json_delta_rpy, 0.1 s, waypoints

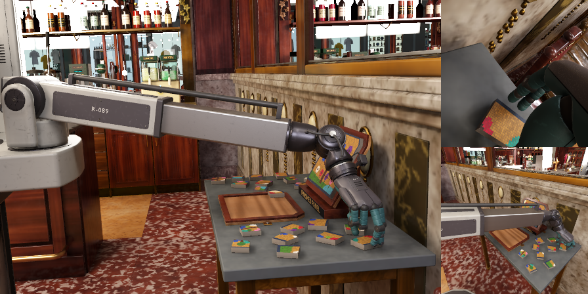R 804 -358 27, 0 1 -100, 25 -97 -1, 55, tips 15 12 122, 24 83 123, 6 82 123, -8 31 78, -18 32 70. Base. Camera 319 -1303 410, 16 97 -16, 98 -17 -4

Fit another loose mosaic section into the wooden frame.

{"arm": {"position": {"x": 1.4, "y": -0.3, "z": -7.3}, "rotation": {"roll": 0.0, "pitch": -0.2, "yaw": 0.0}, "grip": 0.54, "thumb": {"thumb_x": 0.0, "thumb_y": 1.6, "thumb_z": 0.0}, "index": {"index_x": 0.0, "index_y": -4.1, "index_z": 0.0}, "middle": {"middle_x": 0.0, "middle_y": -5.1, "middle_z": 0.0}, "ring": {"ring_x": -0.1, "ring_y": -0.2, "ring_z": -0.8}, "little": {"little_x": 0.4, "little_y": 0.3, "little_z": 0.7}}, "base": {"forward": 0.0, "left": 0.2, "turn_left": 0.0}}
